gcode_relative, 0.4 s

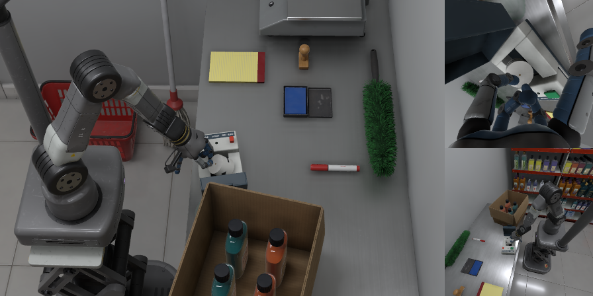R 357 164 95, 50 4 -87, -16 99 -5, 11, tips 0 -9 119, 98 0 106, 0 15 123, 17 0 79. Camera 517 -938 1757, -6 56 -82, 100 5 -4

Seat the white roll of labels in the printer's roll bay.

G91 G1 X-7.5 Y-0.5 Z-26.0 A1.6 B1.9 C0.1 S11.2
